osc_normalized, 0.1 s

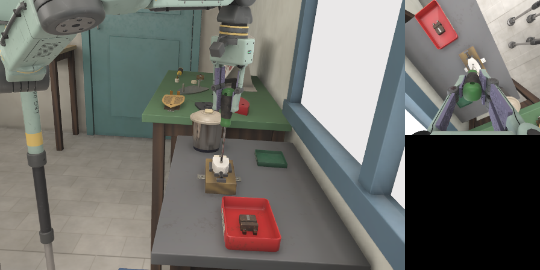R 685 145 917, 0 0 -100, -98 20 0, 28. Base. Camera 879 -623 1123, -29 89 -35, 94 33 6

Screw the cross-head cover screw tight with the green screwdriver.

[0.001, 0.001, 0.004, -0.001, 0.001, 0.233, 0.69, 0.000, 0.000, 0.000]
